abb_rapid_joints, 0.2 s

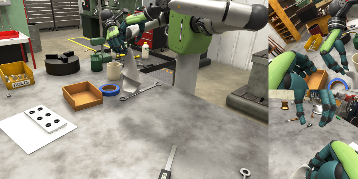R joints 67 3 -50 79 86 -76 3, 500 167 1122, -39 30 -87, 39 91 14, 0, tips 15 37 126, 21 52 126, 3 49 127, -12 47 122, -27 49 109. L joints -41 104 54 114 115 -45 0, 498 261 1202, 11 -30 -95, -80 54 -27, 44, tips 15 -17 124, 21 -76 125, 4 -76 125, -13 -76 122, -27 -79 109. Camera 799 1168 1398, -30 -85 -43, -94 33 1
T_ROB_R: MoveAbsJ [67.4,3.5,-50.0,78.9,86.0,-75.5,3.2], vmax, fine, tool0;
T_ROB_R: g_MoveTo 0.0;
T_ROB_R: Set_thumb [15.2,37.0,125.8];
T_ROB_R: Set_index [21.2,52.5,126.2];
T_ROB_R: Set_middle [2.9,48.8,126.7];
T_ROB_R: Set_ring [-12.5,47.2,122.0];
T_ROB_R: Set_little [-27.2,48.9,109.2];
T_ROB_L: MoveAbsJ [-40.5,104.0,54.4,114.1,115.4,-44.8,-0.1], vmax, fine, tool0;
T_ROB_L: g_MoveTo 44.4;
T_ROB_L: Set_thumb [14.9,-16.9,124.1];
T_ROB_L: Set_index [21.3,-76.2,125.4];
T_ROB_L: Set_middle [4.0,-76.4,125.1];
T_ROB_L: Set_ring [-12.6,-76.4,121.9];
T_ROB_L: Set_little [-27.1,-78.9,109.3];

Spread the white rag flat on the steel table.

T_ROB_R: MoveAbsJ [70.7,3.6,-52.2,82.4,80.1,-74.7,7.9], vmax, fine, tool0;
T_ROB_R: Set_thumb [16.1,54.9,119.9];
T_ROB_R: Set_index [20.4,44.1,123.1];
T_ROB_R: Set_middle [3.8,44.1,124.5];
T_ROB_R: Set_ring [-12.5,47.5,122.0];
T_ROB_R: Set_little [-27.1,49.6,109.2];
T_ROB_L: MoveAbsJ [-38.4,100.2,55.1,110.6,118.9,-50.8,-6.3], vmax, fine, tool0;
T_ROB_L: g_MoveTo 44.5;
T_ROB_L: Set_thumb [14.9,-17.2,124.4];
T_ROB_L: Set_index [20.6,-76.7,124.6];
T_ROB_L: Set_middle [4.5,-77.0,125.4];
T_ROB_L: Set_ring [-12.6,-76.7,121.9];
T_ROB_L: Set_little [-27.1,-79.1,109.3];
